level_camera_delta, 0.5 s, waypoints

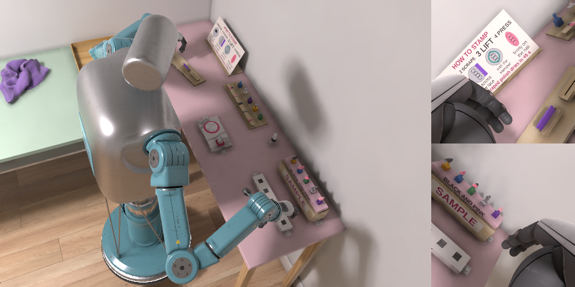R 313 1210 584, 0 100 0, 92 0 40, 96, tips 15 -12 123, 24 105 124, 6 106 125. L -81 1310 1523, 6 100 3, -92 7 -38, 33, tips 15 -23 125, 21 -71 125, 4 -71 125. Base. Camera 2213, 7 80 59, 100 -9 0

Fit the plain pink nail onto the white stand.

R500500500t500500500i499500500m499500500 L472516564501482500500t500500500i500500500m500500500 B500500500
